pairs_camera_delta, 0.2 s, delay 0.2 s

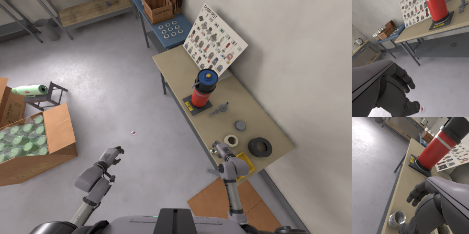R 278 232 807, 0 35 94, -23 -91 34, 47, tips 15 16 125, 23 78 126, 5 78 125, -11 40 66, -27 38 59. L -338 238 713, 0 34 94, -17 93 -34, 26, tips 15 -26 124, 22 -67 125, 5 -68 125, -11 -40 66, -27 -38 60. Base. Camera 924, 0 -35 -94

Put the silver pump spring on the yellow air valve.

R: position x=-1 y=+4 z=+12 rotation rx=+0.0 ry=-0.1 rz=+0.3 grip=-1 thumb thumb_x=+0 thumb_y=+0 thumb_z=+0 index index_x=+0 index_y=-1 index_z=+0 middle middle_x=+0 middle_y=+0 middle_z=+0 ring ring_x=+0 ring_y=+0 ring_z=-1 little little_x=+0 little_y=+0 little_z=-1 | L: position x=+0 y=+0 z=+0 thumb thumb_x=+0 thumb_y=-1 thumb_z=+0 index index_x=+0 index_y=+0 index_z=+0 ring ring_x=+0 ring_y=+0 ring_z=+0 little little_x=+0 little_y=+0 little_z=+0 | base forward=+0 left=+0 turn_left=+0.0
